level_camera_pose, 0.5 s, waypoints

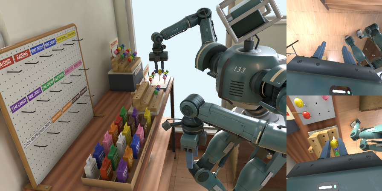R 60 515 1382, 2 100 0, 97 -2 -24, 24. L 121 562 625, 0 100 0, 42 0 91, 53. Base. Camera 686, -4 44 90, 100 9 0
R515629596502600500597498476024 L530640406500600500542500591053 B500500500

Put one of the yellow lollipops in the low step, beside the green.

R506625566505600497597494477021
